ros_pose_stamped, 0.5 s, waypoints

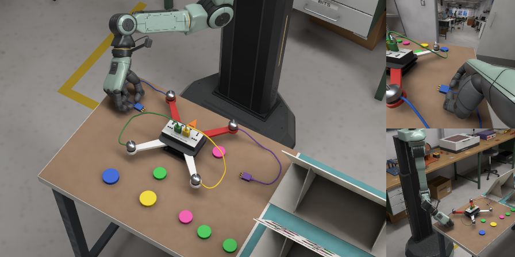R 547 -58 3, 1 50 -87, 100 -3 0, 5, tips 22 38 129, 24 70 131, 8 53 78, -13 51 70. Camera 1480 810 1650, -48 -33 -81, -57 82 0
pose: {position: {x: 0.5469, y: -0.0582, z: 0.0032}, orientation: {x: -0.694, y: -0.672, z: -0.185, w: 0.181}}
gripper: {position: 0.0053}
thumb: {thumb_x: 0.0223, thumb_y: 0.0375, thumb_z: 0.1289}
index: {index_x: 0.0241, index_y: 0.0704, index_z: 0.1310}
middle: {middle_x: 0.0080, middle_y: 0.0535, middle_z: 0.0783}
ring: {ring_x: -0.0134, ring_y: 0.0507, ring_z: 0.0698}

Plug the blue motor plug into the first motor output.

pose: {position: {x: 0.5451, y: -0.0507, z: 0.0426}, orientation: {x: -0.636, y: -0.745, z: -0.178, w: 0.091}}
gripper: {position: 0.0000}
thumb: {thumb_x: 0.0233, thumb_y: 0.0485, thumb_z: 0.1239}
index: {index_x: 0.0261, index_y: 0.0604, index_z: 0.1259}
middle: {middle_x: 0.0080, middle_y: 0.0535, middle_z: 0.0763}
ring: {ring_x: -0.0133, ring_y: 0.0514, ring_z: 0.0685}
